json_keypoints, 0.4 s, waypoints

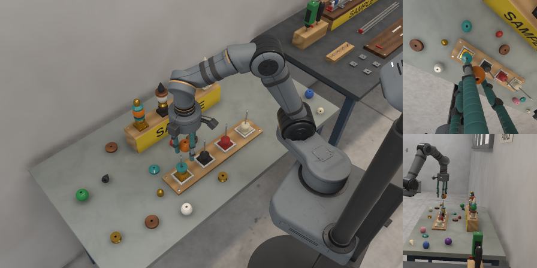R 478 148 1020, -1 -1 -100, 88 -48 0, 53. Base. Camera -16 763 2027, 38 -53 -76, -82 -58 0
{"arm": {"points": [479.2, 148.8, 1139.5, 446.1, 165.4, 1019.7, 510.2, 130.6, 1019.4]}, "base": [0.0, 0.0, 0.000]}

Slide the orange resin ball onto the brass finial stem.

{"arm": {"points": [483.1, 170.2, 1134.9, 452.1, 185.9, 1015.0, 513.5, 155.0, 1014.8]}, "base": [0.0, -0.1, 0.000]}
